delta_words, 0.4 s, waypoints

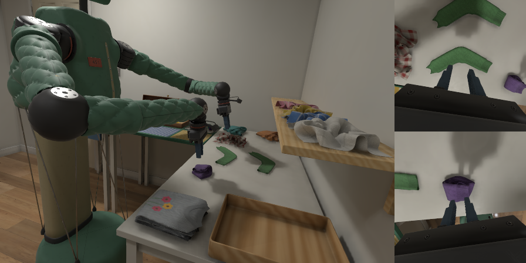R 37 330 876, 14 99 10, -30 14 -94, 21. L 194 259 1162, 25 97 -8, -32 0 -95, 36. Base. Camera 1213, 2 25 97, 100 -8 0

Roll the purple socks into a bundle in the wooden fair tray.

R right 8 down 5 away 1 tipnear 2 ccw 21 tipright 2 open 27 L right 0
